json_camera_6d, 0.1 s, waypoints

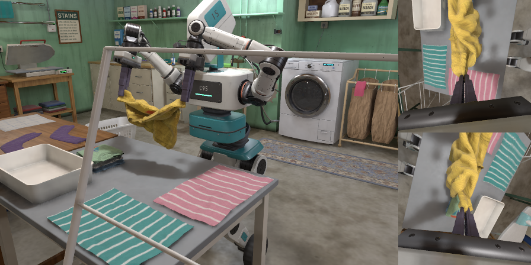R -318 -162 1339, -18 98 5, -40 -3 -91, 4. L -53 -127 1212, -19 98 5, 42 3 90, 4. Base. Camera 553, -1 -95 -30
{"right": {"position": [-0.318, -0.162, 1.339], "rotation": [0.898, 0.182, -0.401, -0.403, -0.029, -0.915], "gripper": 0.004}, "left": {"position": [-0.053, -0.127, 1.212], "rotation": [-0.886, -0.192, 0.422, 0.424, 0.032, 0.905], "gripper": 0.004}, "base": [0.000, 0.000, 0.000]}

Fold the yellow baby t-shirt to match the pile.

{"right": {"position": [-0.312, -0.181, 1.349], "rotation": [0.831, 0.181, -0.526, -0.523, -0.065, -0.850], "gripper": 0.002}, "left": {"position": [-0.061, -0.134, 1.187], "rotation": [-0.826, -0.188, 0.532, 0.527, 0.079, 0.846], "gripper": 0.002}, "base": [0.000, 0.000, 0.000]}
